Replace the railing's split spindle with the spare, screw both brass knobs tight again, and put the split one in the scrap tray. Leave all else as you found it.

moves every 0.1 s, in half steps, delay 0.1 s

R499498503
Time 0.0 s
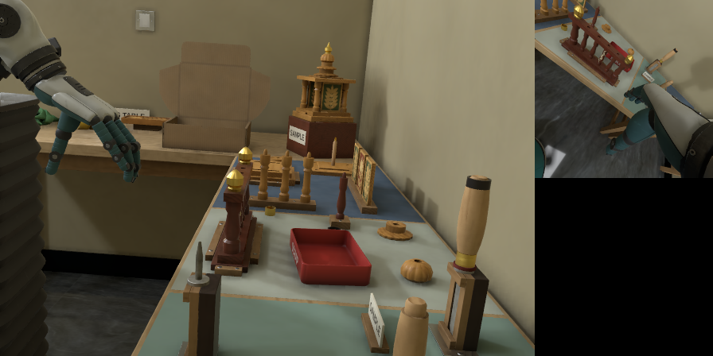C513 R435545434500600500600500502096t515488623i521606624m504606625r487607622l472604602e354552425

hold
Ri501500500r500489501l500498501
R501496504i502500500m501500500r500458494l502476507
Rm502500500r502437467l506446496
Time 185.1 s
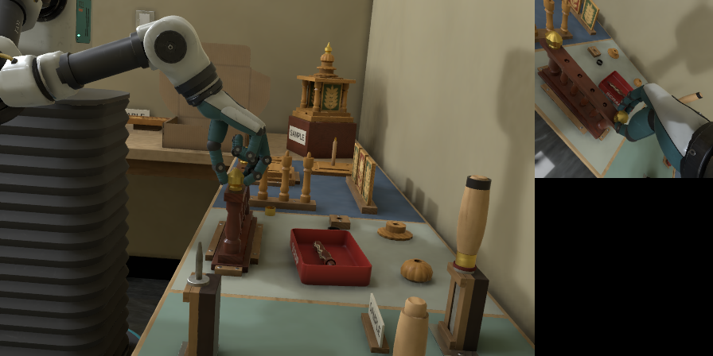C513 R487547446500600500598500520020t515529624i523564625m506565625r490541558l479541552e389518454

R500496503500600500500
R500496503500604500500
R500496503500610500500r500501499
R498496501498614501500
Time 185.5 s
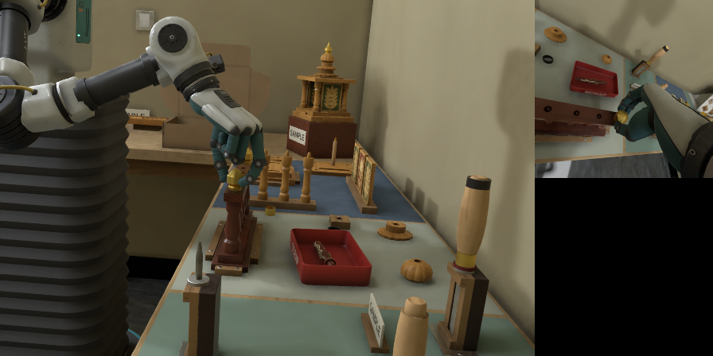C513 R487547446501600500588500452020t515529624i523564625m506565625r490541557l478542551e390530463

R498496501500614503500
R500496503500612503500
R500496503500606503500
R498496504500596503500
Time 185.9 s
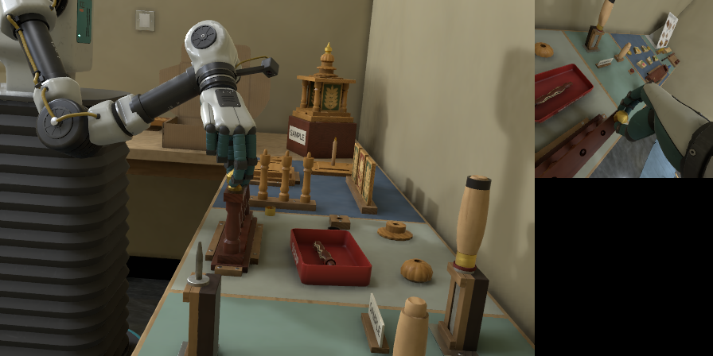C513 R487547446501600500529500404020t515529624i523564625m506564625r490542556l478542550e409538485

R498496504501574502500t501508498i500496499m500496499
R498496504501548502500t501500500i500499500m500499500
Rt500498500i500502500m500502500
R498496504500498500500t500496500i500504500m500504500
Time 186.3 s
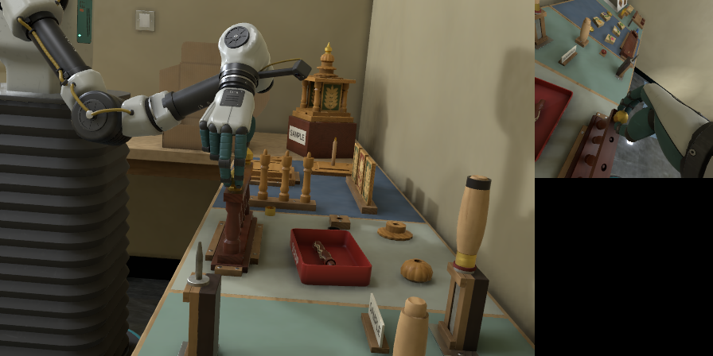C513 R487547446500600500484500401023t515527624i524565625m506565625r490542556l478542550e421534494

R498496504500468500500
R497496503500436500500
R498496501500408500500r500500501l500500501
R497496500500388500500i500501500r500499502l501498503
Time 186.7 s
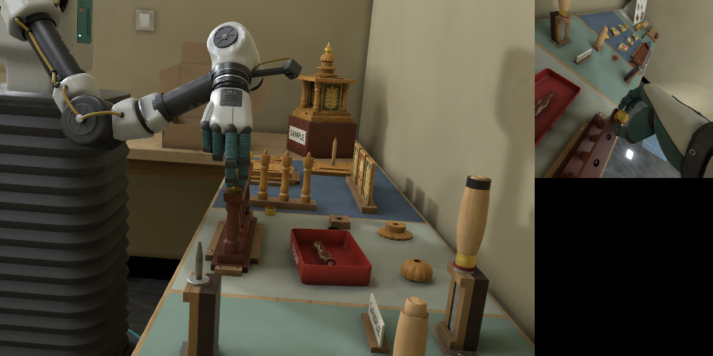C513 R487547446500600500513500401029t515524624i524568625m506569625r490542556l478542551e417536492

R498496501500380500500m500501500r500498506l501498505
R497496503500382500500i500501500l500499503
R498496504500386500500l501498503
R499496506500386500500i500501500r500500502l500499504
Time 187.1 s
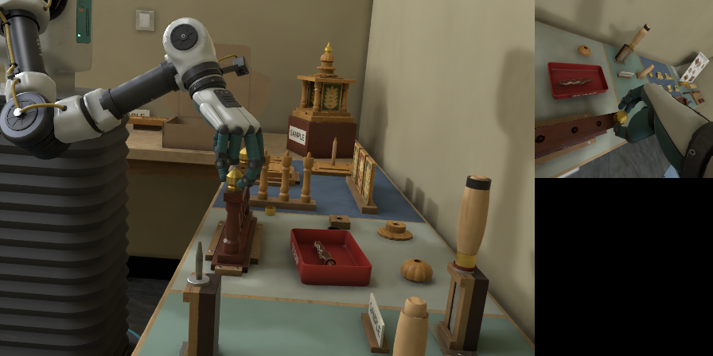C513 R487547446499600499580500440030t515524624i524569625m506570625r490540562l478540555e398536474

R499496506502388499500r500500502
R500494503503394497500r500500502l500501503
R500494500502400499500r500500502
R500494500502404499500r500500502
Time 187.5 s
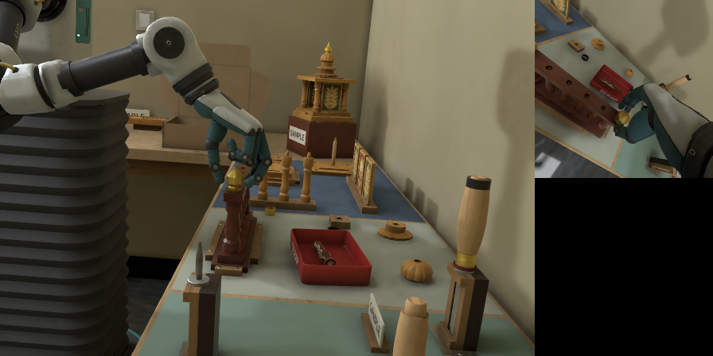C513 R487547446500600499599501512031t515524624i524570625m506570625r490540564l478539559e387521455

R500494500503404500500
R500496500503404500500t500504500i500496500m500496500
R501496502500404500500
R500496503499406498500t500504500i500496500m500496500
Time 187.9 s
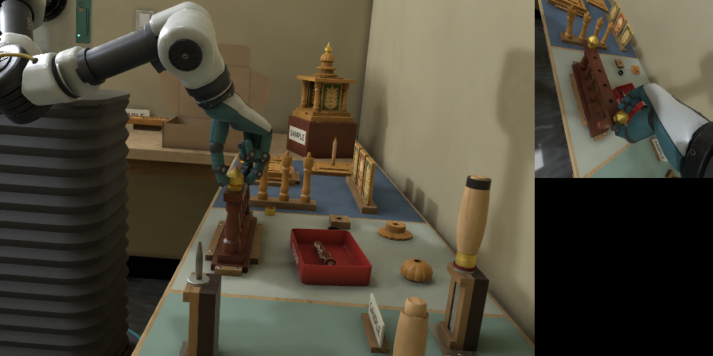C513 R487547446500600500571500571027t515526624i524568625m506568625r490540566l478540560e398517456

R499494506499430498500t500499500i500496500m500496500
R497494505500460500500t500503499i500499500m500499500
R497496503498490501500t500511497i499498499m500497498r500501498l500500498
R496496501498512501500t500518495i499495498m500495497r500500497l501500497
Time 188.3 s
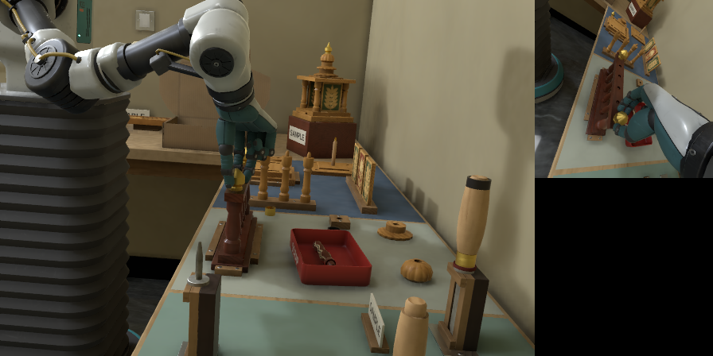C513 R487547446500600500536500593024t516526624i524564625m506564625r490540566l478540560e415513463

R498496501497546500500r500500497
R497496503500576500500t501516496i499495499m500494498r500500497l501501498
R497496503500592500500m500493498r500500497l501500498
R497496503502594499500i499494499r500500497l500500498
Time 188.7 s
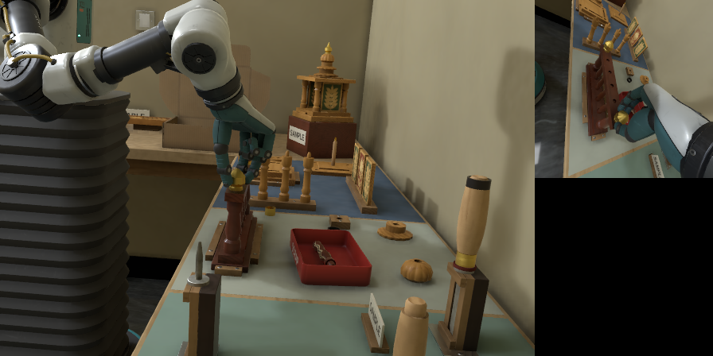C513 R487547446499600500566501575021t515528624i523564625m506565624r490540562l479540556e406516459

R498496504499596498500r500500497l500500498
R500496503500596500500l500500498
R500496503500596500500i499494498r500501497l500501498
R500496503502602499500
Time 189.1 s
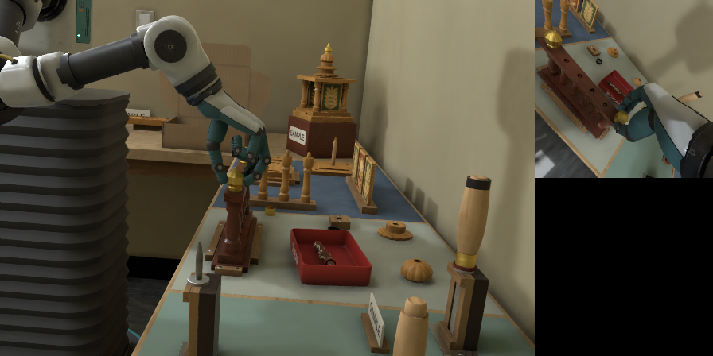C513 R487547446499600500598501518021t515529624i523564625m506565625r490540559l479540553e388518454

R500496503499608498500
R500496503500612500500t502515496r499501499l500501498
R500496503500614500500
R498498501501616502500
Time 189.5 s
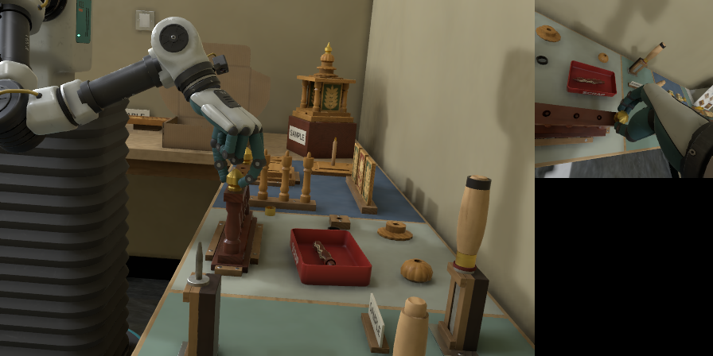C513 R487547446501600500585499447021t516529624i523564625m506565625r490541557l478542551e391531465

R498496501500620503500r500502499
R500496503500620503500
R498496504500610503500
R498496504500592503500t501509498i500496499m500495498
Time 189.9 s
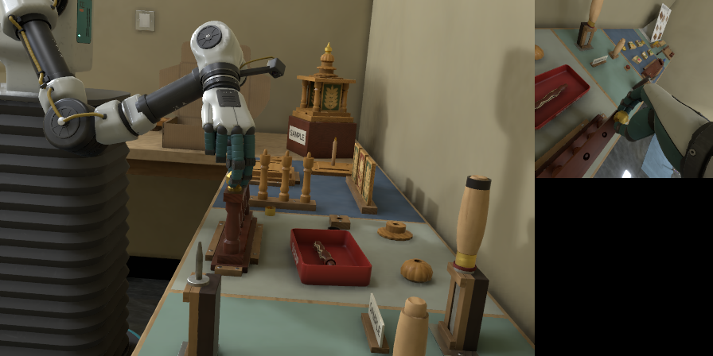C513 R487547446501600500520500402021t516529624i523564625m506565625r490543556l478542551e411538487

R497496505500560503500t500501500i500499500m500499500r500499500
R497496505501530502500t500498500i500502500m500502500
R497496505501512502500t500496500i500504500m500503500
hold
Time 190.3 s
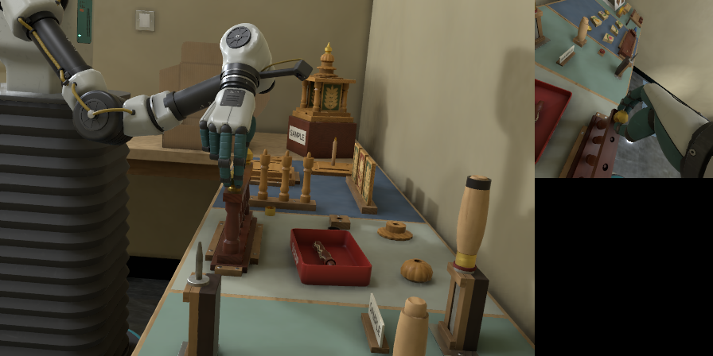C513 R487547446500600500482500402025t516527624i524566625m506567625r490542556l478542551e422534494

R498496504500500500500m500502500
hold
R498498501500498500500
R498498501500474500500
R498498501500440500500
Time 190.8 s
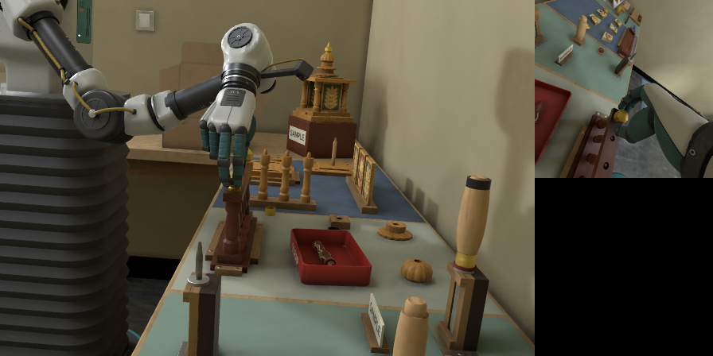C513 R487547446500600500482500402030t515524624i524568625m506569625r490542556l478542551e422533495

R497496500500412500500r500499502l500499501
R497496500500398500500i500501500r500499504l500499503
R498494501499390498500l501498506
R500496503499388498500r500499506
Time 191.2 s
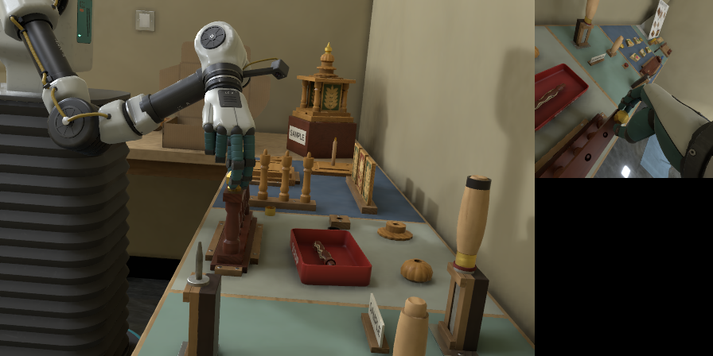C513 R487548446499600500534500406030t516524624i524569625m506569625r490541558l478541552e410538487

R498496504500388500500m500501500l500500502
R498496504503388500500r500499505l500500502
R498494504503392500500r500500502
R500494503502396499500r500500502
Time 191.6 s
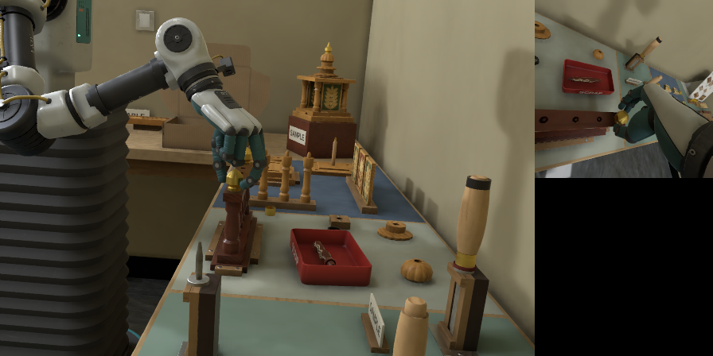C513 R487548446499600499590501457031t516524624i524569625m506570625r490540564l478540557e392531465

R500494503502402499500l500500502
R500494500502406499500
R500494500502408499500
R500496500502406499500
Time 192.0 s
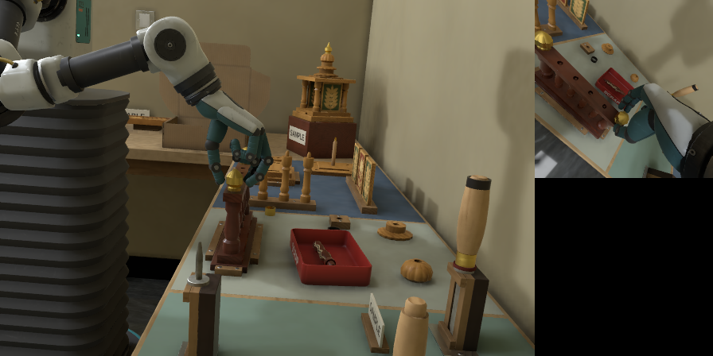C513 R487548446499600499597501526031t516524624i524569625m506570625r490540566l478539559e389519454

R500496503502404499500t499505500i500496500m500495500
R500496503500406500500
R500496503500414500500t500501500i500496500m500495500
R500496503500438500500t500501500i500501500m500499500
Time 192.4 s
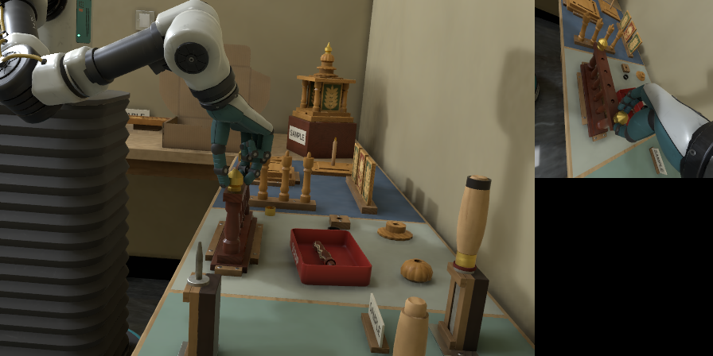C513 R487548446500600500561500579025t515526625i524566625m506566625r490540566l478540559e405516459

R498496504500464500500t500506499i500499500m500499499r500500499
R497496503498492501500t500514497i499496499m500496498r500500497l501500498
R497496503498512501500t501519494i499493498m500493497
R498496501498546501500r500500497l501501497
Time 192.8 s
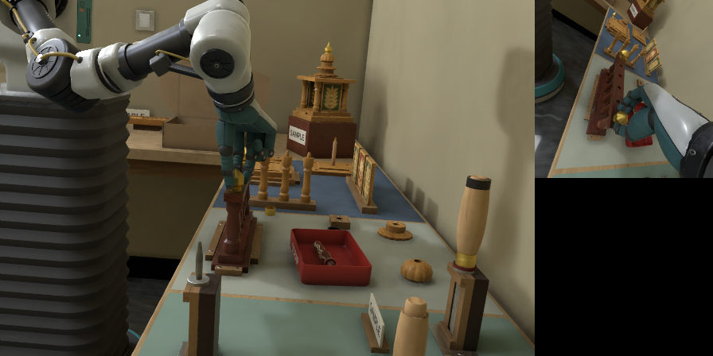C513 R487548446500600500536500593023t516527625i524564625m506564625r490540565l478540559e415513463

R497496503498576501500t501517495i499494498m499492497r500500497
R495496504499592498500r500500497l500500498
R495496504499596498500r500500497l500500498
R498496504502596499500t502514496i499495499m500494498r500500497l500500498
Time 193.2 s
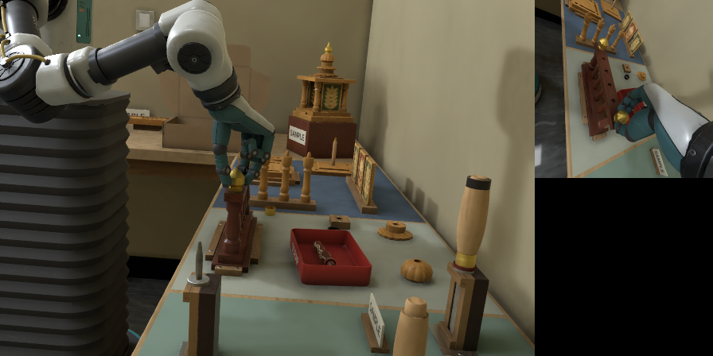C513 R487548446499600499572501569020t515529624i523564624m506564624r490540561l479540556e400517457

R500496503502596499500t503515496i499494499m500493498l500501498
R500496503499596498500t503517495m500492497r500501498l500501498
R501496504500600500500i499493498l500501498
R500496503500608500500m500492497r500501499l500501498
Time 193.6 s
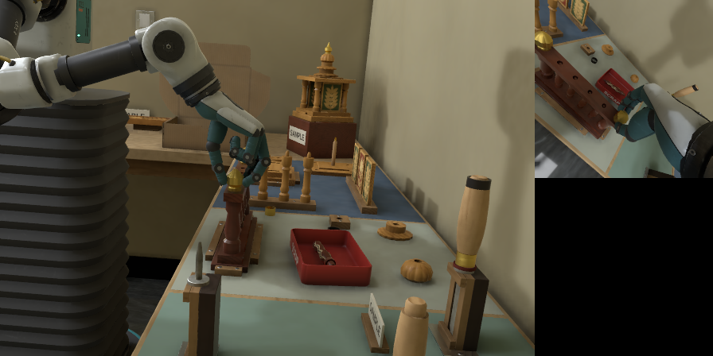C513 R487548446500600500598500519020t515529624i523564625m506564625r490540558l478541553e387520454

R501496502500614500500
R501496502498616501500r499501499
R498496501498618501500
R498496501500620503500
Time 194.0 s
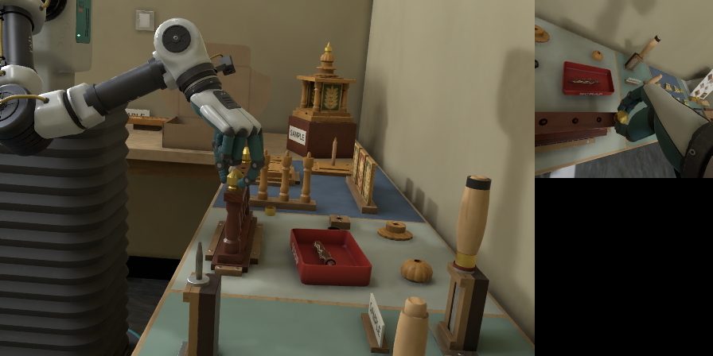C513 R487548446501600501585500447020t515529624i523564625m506564625r490541557l478542551e396535471

R497496503500620503500r500502499
R498496504498612504500
R498496504498592504500t502510498i500496499m500495499r500501500
R498494504500560503500t500502500i500499500m500499500r500499500
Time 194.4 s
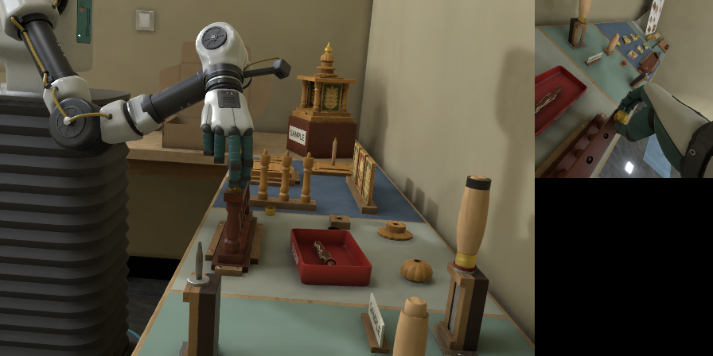C513 R487548446501600500511500401020t515529624i523563625m506564624r490543556l478542551e415537491

R498494504500530503500t500498500i500502500m500502500
R498496504500504503500t500497500i500504500m500504500r500499500
R497496503501480502500t501497500
R497496503500448500500
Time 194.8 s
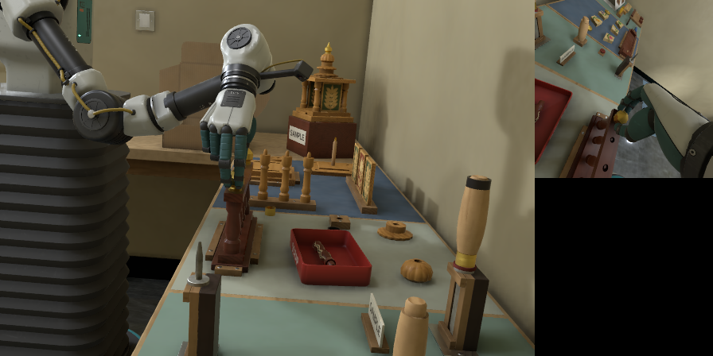C513 R487548446500600500484500401025t514526624i524566625m506567625r490542556l478542551e422534494

R497496503500422500500r500499501l500500501
R497498503500404500500i500501500m500501500r500500503l500498504
R498496501500394500500i500502500r500499504l500499504
R497496503500390500500m500501500r500499507l500499504
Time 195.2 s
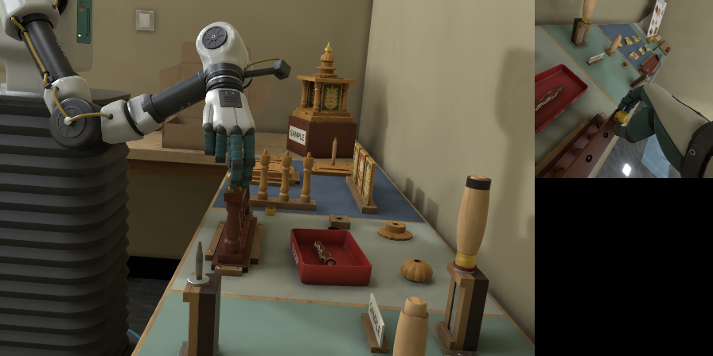C513 R487548446500600500532500405029t515524624i524568625m506569625r490541558l478541552e411538487

R497496503500388500500m500501500l500500503
R498496504502388499500r500500504
R500494503502390499500r500500502l501500502
R500494503502396499500l501498503
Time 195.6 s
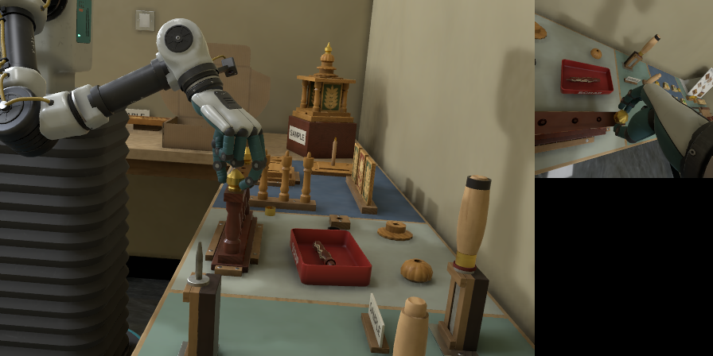C513 R487548446499600499589500454031t515524624i524570625m506570625r490540564l478541557e392532466

R498494501502402499500r500500501
R498496501502406499500l500499501
R500494500502408499500
R500496500502406499500
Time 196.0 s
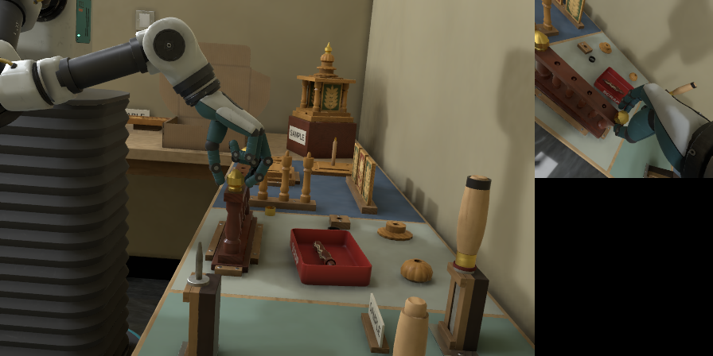C513 R487548446500600499597501523031t515524624i524570625m506570625r490540566l479539560e388519454

R500496500500402500500
R500496500500404500500t500505500i500496500m500495500
R500496503500408500500
R499494506500426500500t500505500i500496500m500495500
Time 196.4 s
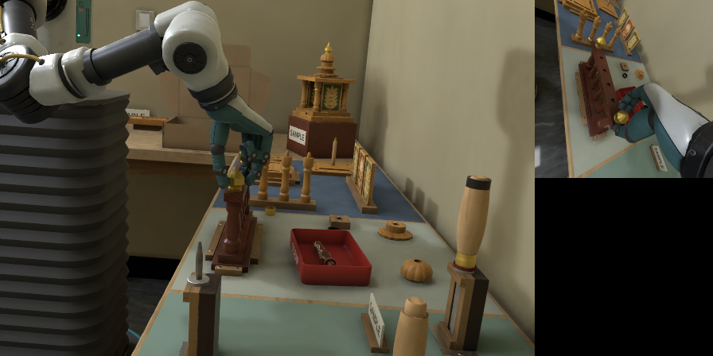C513 R487548446500600500564500577029t515525625i524569625m506569625r490540566l478539560e404517458

R497494505500458500500t500500499i500496500m500496500
R497496503t500506498i500499500m500498499
Rt500514496i499497499m500496498r500500497l501501498
Rt501520495i499495498m500494497
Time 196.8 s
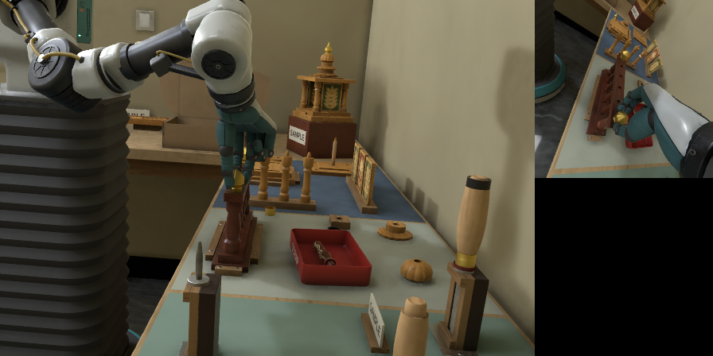C513 R487548446500600501534499594023t516526624i524564625m506564625r490540566l478539560e416513464

R498496504498504501500t501518495i499494498r500500497l501501497
R500496503498530501500i499493498m500493497r500500497
R498496501497562500500r500500497l500500498
R497496503499586498500r500500497l500500498
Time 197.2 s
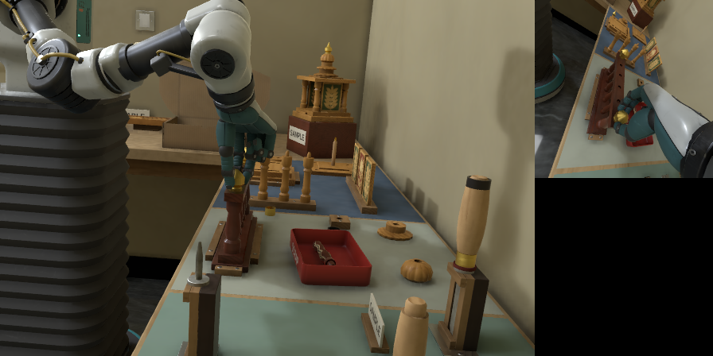C513 R487548446499600500540500592021t516528624i524564625m507564625r490540562l479540556e414514463

R495496504499596498500r500500497l500500498
R497496503502600499500
R498494504502596499500m499492497r500501497l500501498
R500496503502594499500
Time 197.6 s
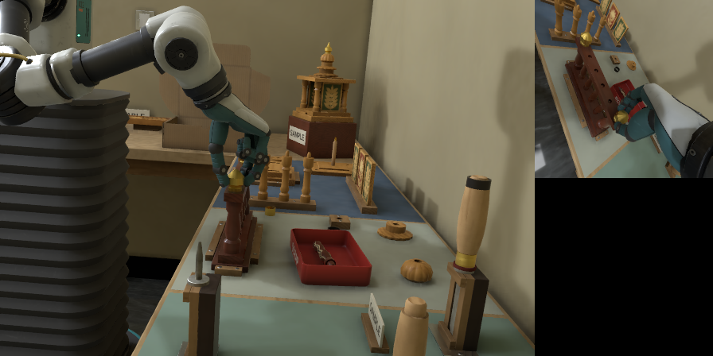C513 R487548446499600499587501550021t516529624i524564625m507565625r490540559l479540554e393518455

R500496503499594498500
R500496503499598498500r499501499l500501498
R500496503500604500500
R501496502500608500500
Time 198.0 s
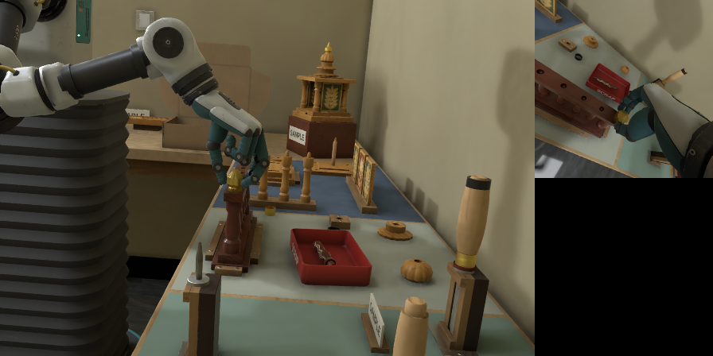C513 R487548446500600499599500487021t515529624i524564625m506565625r490541557l478541552e387524457

R501496502500610500500r500502499
R498496501500612500500
R498496501500612503500
R498496501500612503500
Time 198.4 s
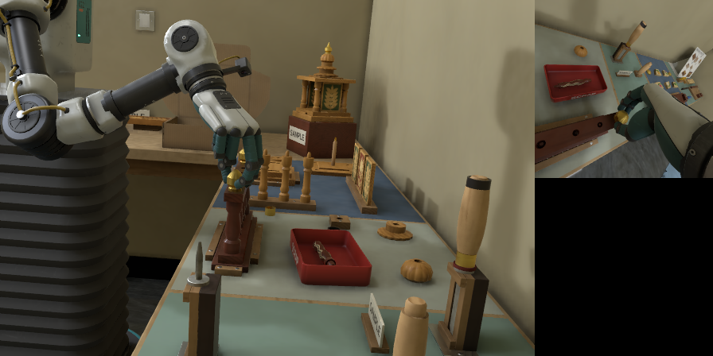C513 R487548446501600500563499423021t515529624i524564625m506564625r490543556l478542551e401538478

R498496504500602503500
R498496504498588501500t501512497i499495499m500494498
R498494504500562503500t500504499i500498499m500498499
R498494504501534502500t500499500i500501500m500501500
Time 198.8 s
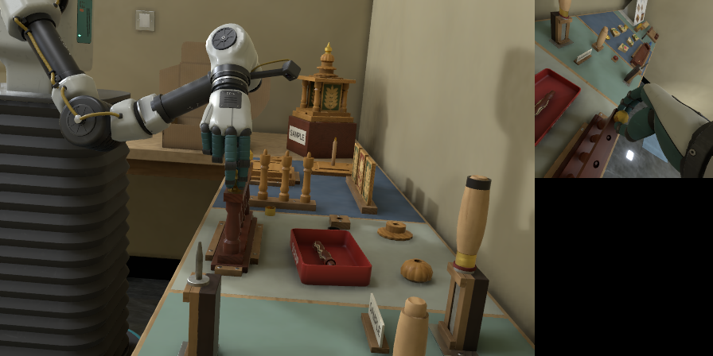C513 R487548446501600500498500400021t515529624i523564625m506565625r490543555l478542551e418536493

R498496504501506502500t500497500i500503500m500503500
R497496503500486500500t500497500i500503500
R497496503500454500500
R497496503500426500500
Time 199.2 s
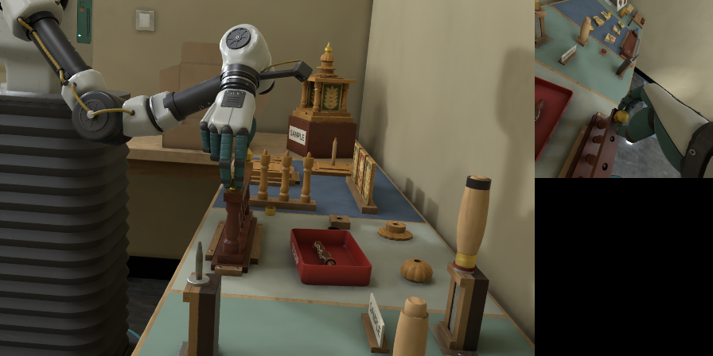C513 R487548446500600500485500401026t515526624i524567625m506568625r490543555l478542551e421534494

R498498501500400500500t500499500m500501500r500498504l500498504
R498498501500390500500t500499500i500501500r500499503l500499503
R498496501500386500500m500501500
R498494504500384500500m500501500r500497504l501498503
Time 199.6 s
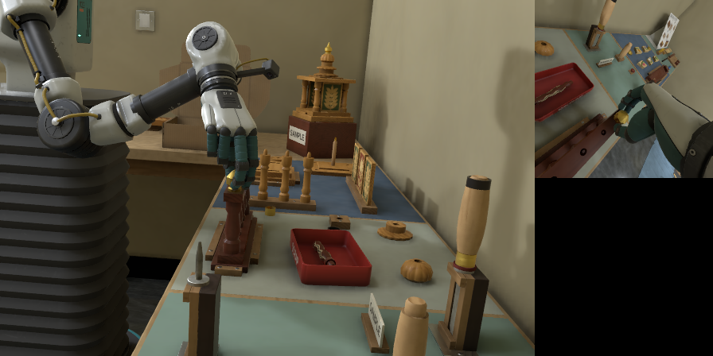C513 R487548446500600500547500412029t515525624i524569625m506569625r490542558l478540553e407539484

R498494504502386499500r500497504l501498504
R498496504502386499500r500498504
R498496504502392499500
R498496501502398499500r500500502l501500502
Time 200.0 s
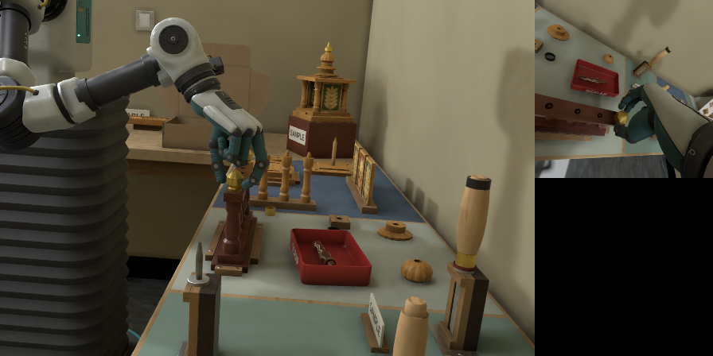C513 R487548446499600499596500473030t515524624i524569625m506570625r490539563l479539557e389528461

R500494500503406500500t500504500i500497500m500495500r500501503l500500502
R502494499503408500500
R501494502502422499500t500504500i500497500m500495500
R501496504502452499500t500499500i500496500m500496500
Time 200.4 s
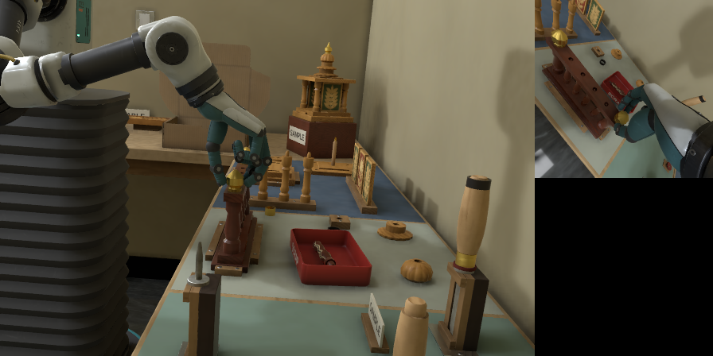C513 R487548446499600499592501539025t515527624i524567625m506566625r490540566l478539559e391518454

Rm500501500
Rt500506499i499500500m500499499
Rt501513497i499499499m500495498r500500497l501501498
Rt501519495i499495498m500492497
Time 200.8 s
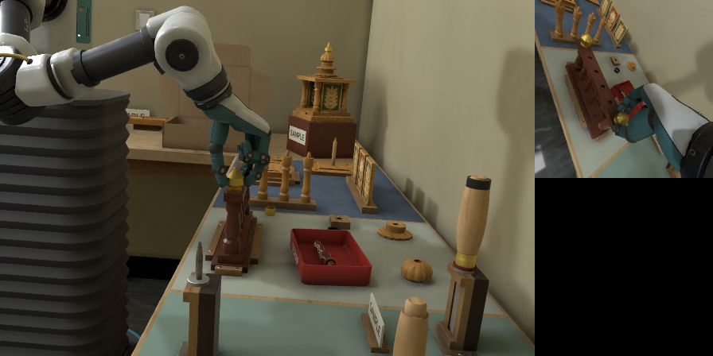C513 R487548446500600500582500558024t515525624i524564625m506565625r490540566l478539559e396518455

Rm500492497r500500497l501501497
R498496501499510498500m500491497r500500497
R498496501499530498500r500500497l500500498
R497496503500550500500t501514496i500497499m499492497r500500497l500500498
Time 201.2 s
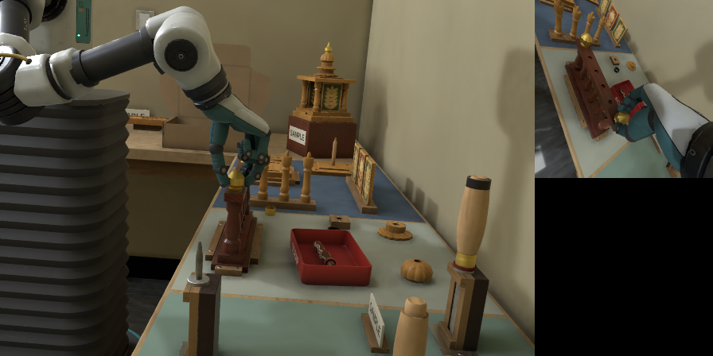C513 R487548446500600500583500556021t515528624i523563624m507564625r490540562l479540556e395518455

R497496503500558500500t501511498i500498500m499493498r500500497l500500498
R500496503500560500500l500501498
R500496503500560500500r500501497l500501498
R500496503500560500500m500493497l500501498
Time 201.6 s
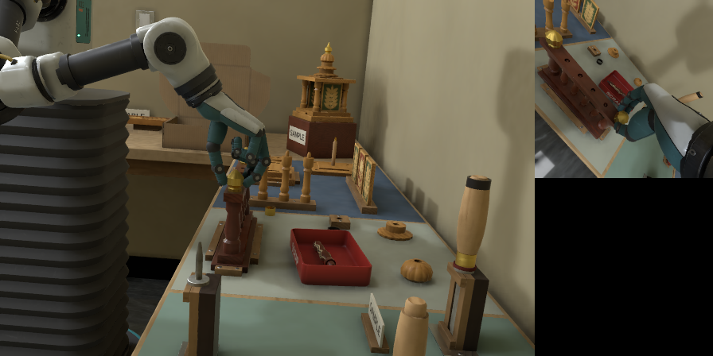C513 R487548446500600500598500522021t515528624i524563625m506565625r490540559l479540553e388519454

R500496503500558500500t501512497m500492497l500501498
R500496503500560500500i499497499r500501499
R500496503500560500500t501513496
R500496503500560500500t502514496i499496499m499491497r499502499
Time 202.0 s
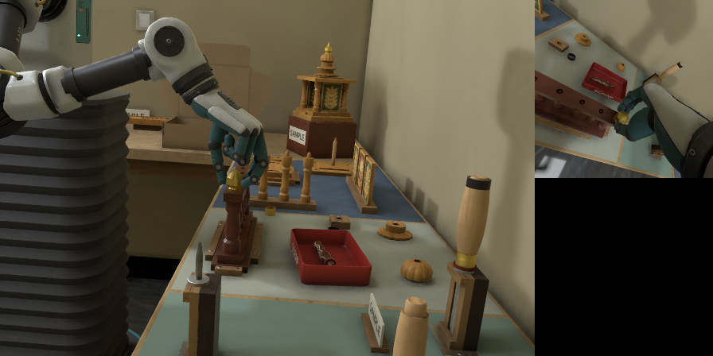C513 R487548446500600500598500481021t515528624i524563625m507565625r490541557l478542551e387525458

R500496503500560500500t503516495i499495499m499490496
R498496501498560501500
R498496501498560501500t505516495
R498496501498554501500
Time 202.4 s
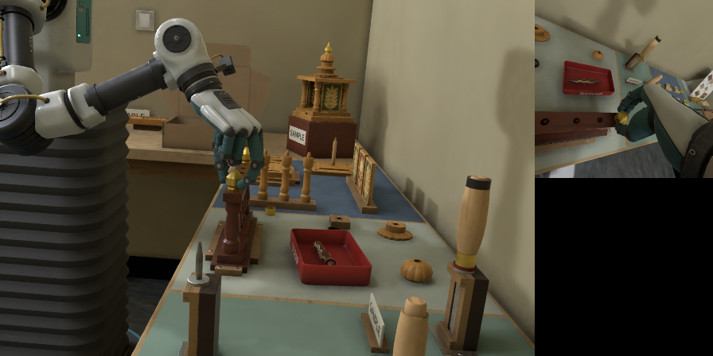C513 R487548446500600500582500443020t513528624i523563625m506565625r490543556l478542551e394534469

R498496501498540501500
R497496503498528501500
R498496501500500500500t508515496i499497499
hold
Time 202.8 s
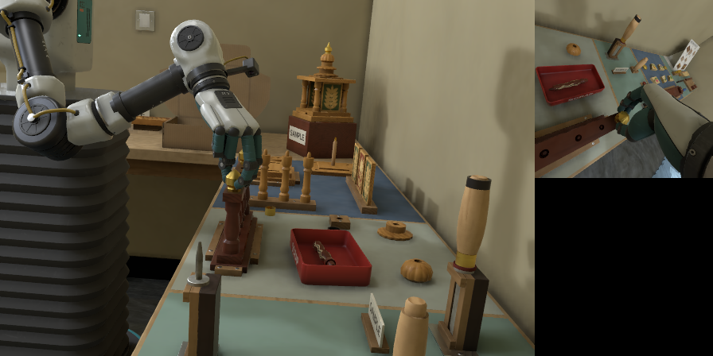C513 R487548447500600500562500422020t512529624i523562625m506566626r490543556l478542551e402538479

Rm500488495
hold
hold
R497496503t503513497m499490496
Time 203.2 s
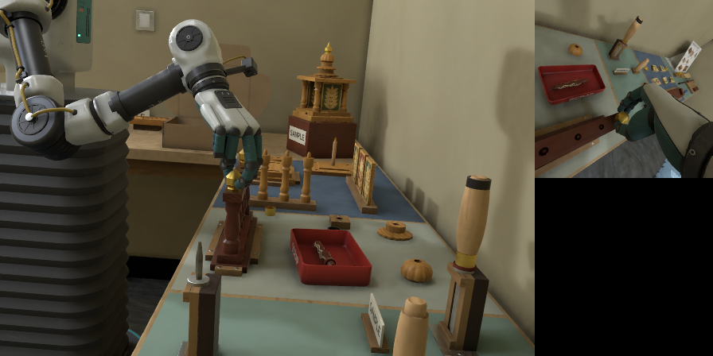C513 R487548446500600500565500424019t516529624i523562625m507565625r490543556l478542551e401538478

R497494503t501506499i500499500m500495499
R497482503t500499500i500501500m500501500
R498464501t500497500i500503500m500502500
R498446501t500496500i500504500m500504500
R495436504t500488500i500513500m500512499r500499502l500499501
